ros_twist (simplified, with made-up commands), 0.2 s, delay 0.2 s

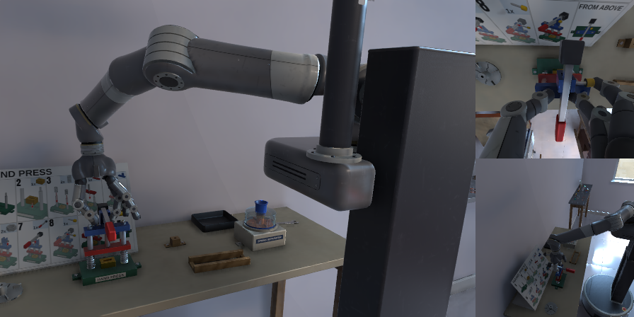R 502 476 170, -10 -5 -99, 0 -100 5, 21, tips 0 -13 176, 30 75 177, 0 32 181, -30 97 176. Base. Camera -539 572 558, 88 -44 -20, -43 -90 5

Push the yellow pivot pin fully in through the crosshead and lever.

twist: {linear: {x: 0.000, y: 0.002, z: -0.001}, angular: {x: 0.00, y: 0.00, z: 0.00}}
gripper: {position: 0.040}
thumb: {thumb_x: 0.000, thumb_y: 0.000, thumb_z: 0.000}
index: {index_x: 0.000, index_y: 0.000, index_z: 0.000}
middle: {middle_x: 0.000, middle_y: 0.047, middle_z: 0.004}
ring: {ring_x: 0.000, ring_y: 0.000, ring_z: 0.000}
cmd_vel: {linear: {x: 0.000, y: 0.000}, angular: {z: 0.00}}
